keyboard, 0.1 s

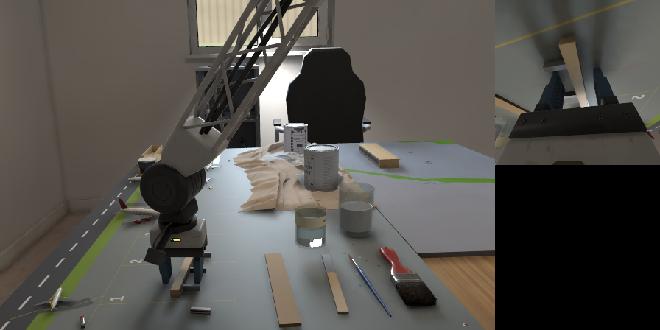R -135 398 786, 1 100 9, -100 0 7, 50. Camera 414, -1 23 97, 100 3 0

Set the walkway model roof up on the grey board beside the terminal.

> x40
